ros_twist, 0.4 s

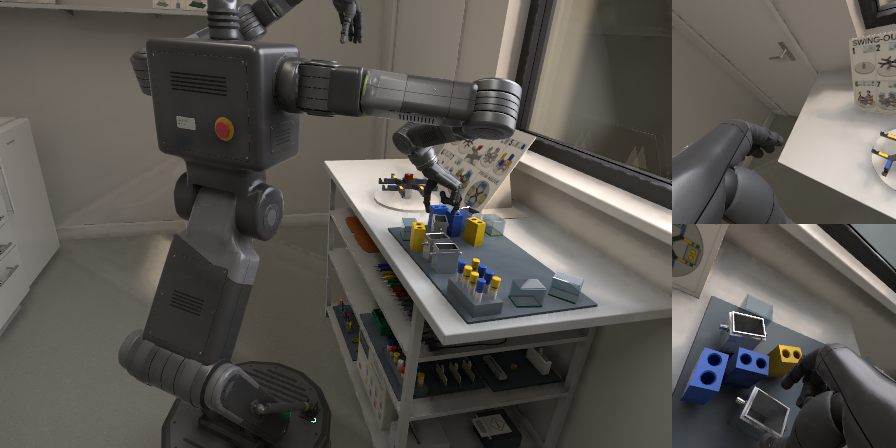R 315 -442 930, 0 0 -100, 32 -95 0, 34, tips 15 13 124, 15 80 125, 7 44 74, -10 40 66, -21 39 59. L 499 -69 1339, 0 0 -100, -100 0 0, 96, tips 15 12 123, 21 -106 124, 4 -106 125, -13 -107 122, -28 -104 102. Base. Camera -803 -639 1367, 83 38 -41, 43 -90 4

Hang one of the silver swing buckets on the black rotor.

right_twist: {linear: {x: -0.002, y: -0.001, z: -0.007}, angular: {x: 0.00, y: 0.00, z: 0.00}}
right_gripper: {position: 0.034}
right_thumb: {thumb_x: 0.000, thumb_y: 0.000, thumb_z: 0.000}
right_index: {index_x: 0.000, index_y: 0.000, index_z: 0.000}
right_middle: {middle_x: 0.000, middle_y: 0.000, middle_z: 0.000}
right_ring: {ring_x: 0.000, ring_y: 0.000, ring_z: 0.000}
right_little: {little_x: 0.000, little_y: 0.000, little_z: 0.000}
left_twist: {linear: {x: 0.002, y: 0.000, z: -0.001}, angular: {x: 0.00, y: 0.00, z: 0.00}}
left_gripper: {position: 0.096}
left_thumb: {thumb_x: 0.000, thumb_y: 0.000, thumb_z: 0.000}
left_index: {index_x: 0.000, index_y: 0.000, index_z: 0.000}
left_middle: {middle_x: 0.000, middle_y: 0.000, middle_z: 0.000}
left_ring: {ring_x: 0.000, ring_y: 0.000, ring_z: 0.000}
left_little: {little_x: 0.000, little_y: 0.000, little_z: 0.000}
cmd_vel: {linear: {x: 0.000, y: 0.000}, angular: {z: 0.000}}
